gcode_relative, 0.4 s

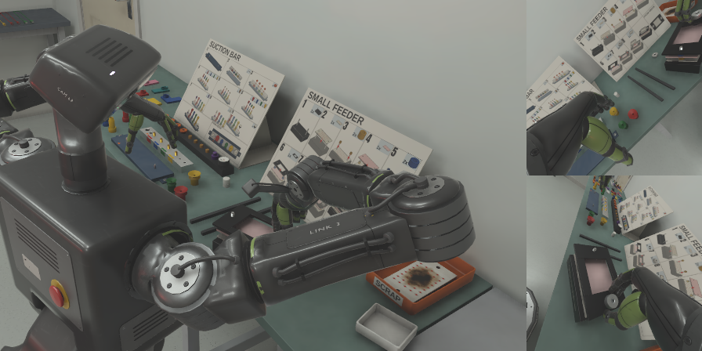R 395 -85 909, 0 0 -100, 63 78 0, 33, tips 15 23 125, 24 71 125, 6 71 125, -10 40 66, -22 39 59. L 379 329 966, 0 0 -100, -90 43 0, 96, tips 15 9 124, 21 -103 125, 4 -102 125, -12 -103 122, -28 -102 104. Base. Camera -315 -624 1563, 66 56 -50, 67 -74 5

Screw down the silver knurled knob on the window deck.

T1 G91 G1 X0.0 Y0.1 Z0.4 A0.1 B-0.3 C27.2 S33.7
T2 G91 G1 X0.2 Y-0.3 Z0.0 A0.0 B0.0 C0.0 S95.9
